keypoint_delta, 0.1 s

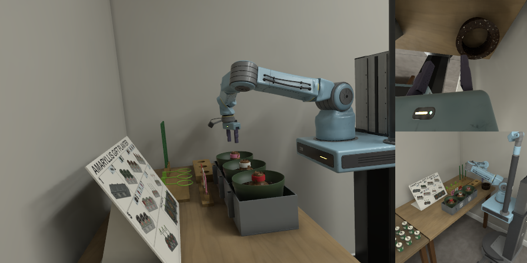R 142 218 1310, 0 100 0, -42 1 91, 55. Base. Camera 369, -1 12 99, 100 9 0

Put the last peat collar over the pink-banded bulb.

R502518547499500501499500501 B500500500
